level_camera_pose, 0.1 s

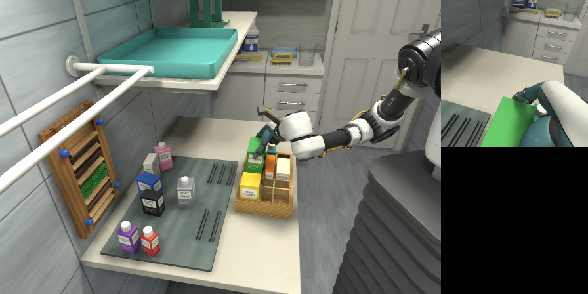R 117 545 861, -49 85 18, 23 -7 97, 88, tips 15 -4 125, 24 100 126, 6 98 125, -10 43 56, -22 42 51. Base. Camera 696, -1 54 84, 100 2 0
R529636465451585518523493597088t500500500i500500500m500500500r500500500l500500500 B500500500

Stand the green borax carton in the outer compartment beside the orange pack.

R529638465450585518523493597073t501517502i499494502m500491500
